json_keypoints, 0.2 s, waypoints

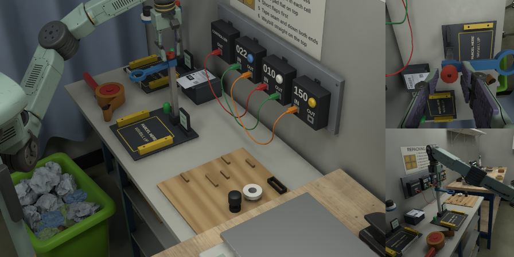R 790 -92 291, 0 -2 -100, -90 44 -1, 39. Camera -363 -1208 1165, 60 54 -60, 64 -77 -6
{"arm": {"points": [789.8, -90.3, 410.6, 816.4, -105.1, 290.9, 763.8, -79.2, 290.3]}}

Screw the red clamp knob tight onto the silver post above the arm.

{"arm": {"points": [790.2, -90.0, 410.6, 819.5, -91.0, 290.6, 760.8, -93.3, 290.6]}}
